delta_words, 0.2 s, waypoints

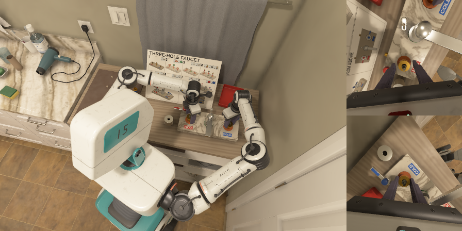R 301 1044 551, 0 100 0, -90 0 -44, 38. L 86 1044 598, 0 100 0, 31 0 -95, 59. Base. Camera 1115, -1 86 50, 100 1 0

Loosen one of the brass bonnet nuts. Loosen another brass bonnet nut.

R right 0 tipaway 0 close 10 L right 0 close 40 B500500500
